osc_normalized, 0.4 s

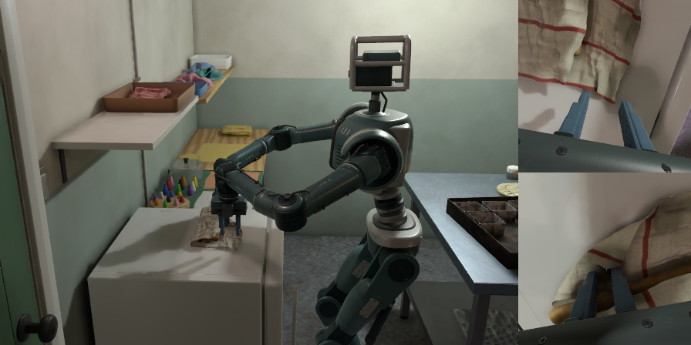R 531 4 14, -1 0 -100, 0 100 0, 19. L 481 188 65, 0 -9 -100, -100 -5 1, 39. Base. Camera 203 1672 773, 12 -94 -32, -99 -12 0

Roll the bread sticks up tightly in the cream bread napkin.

[-0.002, 0.016, 0.001, -0.011, -0.008, 0.001, 0.80, 0.000, 0.000, 0.000, 0.000, 0.000, 0.000, 0.28, 0.000, 0.000, 0.000]
